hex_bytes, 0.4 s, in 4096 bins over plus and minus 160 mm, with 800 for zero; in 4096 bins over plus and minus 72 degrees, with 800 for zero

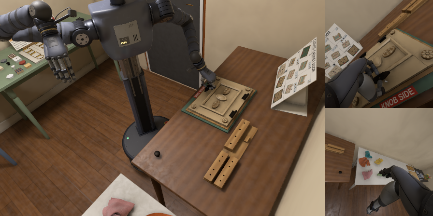R -417 489 707, 0 100 0, 38 0 -93, 96, tips 15 -12 123, 21 106 124, 4 106 125, -13 107 122, -28 104 102. L 185 984 1073, 0 100 1, -78 0 63, 9, tips 18 -30 106, 18 -63 108, 6 -45 62, -10 -43 56, -22 -42 51. Base. Camera 1052, -8 72 68, 99 11 0

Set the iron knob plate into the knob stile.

80080080080080080000080080080080080080080080080080080080080080080081C80387C8B5844805FFF800800800800800800800800800800800800800800800800800800
